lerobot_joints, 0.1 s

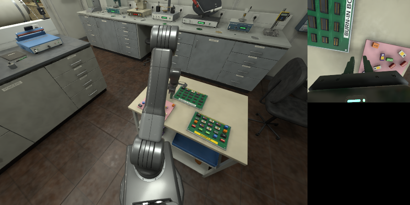R joints 17 53 81 0 46 95, 560 -221 69, 1 0 -100, -93 38 -1, 26. Torso joints 408. Base. Camera -90 -9 737, 66 -6 -75, -9 -100 0
{"j1.pos": 16.9, "j2.pos": 52.8, "j3.pos": 80.6, "j4.pos": -0.1, "j5.pos": 46.1, "j6.pos": 95.5, "grip.pos": 23, "t1.pos": 407.6, "forward.pos": 0.0, "left.pos": 0.0, "turn_left.pos": 0.0}

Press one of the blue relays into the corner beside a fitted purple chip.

{"j1.pos": 10.4, "j2.pos": 50.1, "j3.pos": 87.1, "j4.pos": 0.2, "j5.pos": 42.5, "j6.pos": 97.7, "grip.pos": 23, "t1.pos": 407.6, "forward.pos": -0.1, "left.pos": -0.1, "turn_left.pos": 0.0}
